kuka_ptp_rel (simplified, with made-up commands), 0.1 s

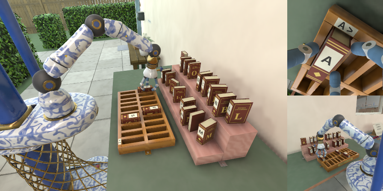R joints -29 49 -19 79 25 65 92, 546 189 931, -17 10 -98, -1 -100 -10, 52, tips 0 -34 146, 29 17 146, -29 17 146. Torso joints 579. Base. Camera 430 -666 1430, 8 83 -55, 99 -14 -7

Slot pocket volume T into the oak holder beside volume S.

PTP_REL {A1 -0.75, A2 -2.09, A3 -0.42, A4 2.23, A5 -0.08, A6 -2.18, A7 0.15}
GRIP(53.0)
